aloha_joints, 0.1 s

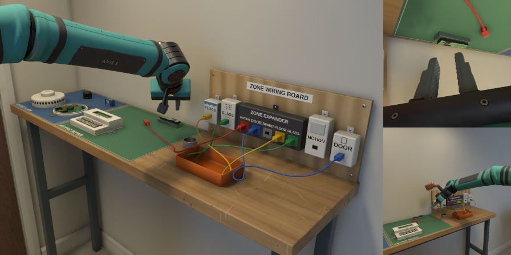R joints 18 4 102 40 48 -65, 795 -127 104, 62 30 -73, -44 90 0, 23. Camera -162 -640 447, 85 39 -36, 43 -91 1
[0.316, 0.066, 1.773, 0.703, 0.838, -1.130, 0.21]

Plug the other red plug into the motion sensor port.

[0.244, 0.116, 1.765, 0.834, 0.917, -1.364, 0.21]
